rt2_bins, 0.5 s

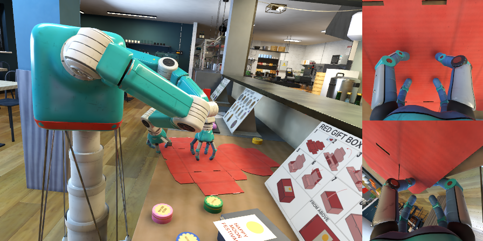R 316 112 770, 32 51 -80, -93 32 -17, 44, tips 0 -28 123, 28 0 123, 0 29 123, -29 0 123. L 488 -14 775, 0 0 -100, 73 69 0, 72, tips 0 41 123, 42 0 123, 0 -44 123, -42 0 123. Base. Camera 87 -877 1180, 30 92 -26, 95 -29 10

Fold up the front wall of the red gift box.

0 137 128 150 122 116 104 166 128 128 128 128 128 128 128 128 128 128 128 128 128 128 128 128 128 128 101 128 128 128 128 128 128 128 130 128 129 128 128 128 128 128
